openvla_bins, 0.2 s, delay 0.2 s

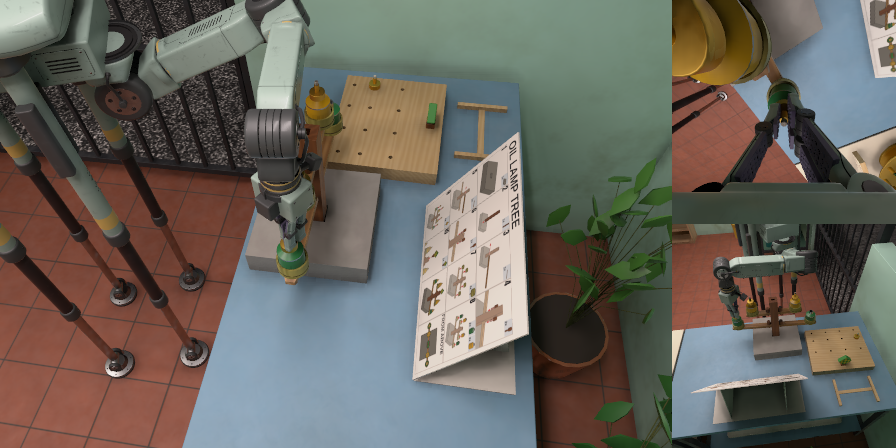R -80 18 955, 3 58 81, 78 50 -39, 9. Base. Camera 1033, -4 -58 -82

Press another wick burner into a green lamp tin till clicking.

130 128 130 127 128 128 0 128 128 128
